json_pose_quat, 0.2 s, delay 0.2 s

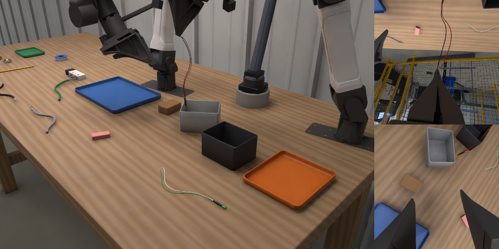R 246 -185 165, -1 56 -83, 76 54 36, 75. L 295 -38 265, 53 -26 -81, 43 90 -1, 0. Camera 870 436 415, -70 -56 -46, -62 79 -2
{"right": {"position": [0.246, -0.185, 0.165], "rotation": [0.125, -0.396, -0.870, -0.266], "gripper": 0.075}, "left": {"position": [0.295, -0.038, 0.265], "rotation": [0.302, 0.210, 0.927, -0.072], "gripper": 0.000}}

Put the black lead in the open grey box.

{"left": {"position": [0.247, -0.038, 0.242], "rotation": [0.273, 0.315, 0.904, -0.091]}}
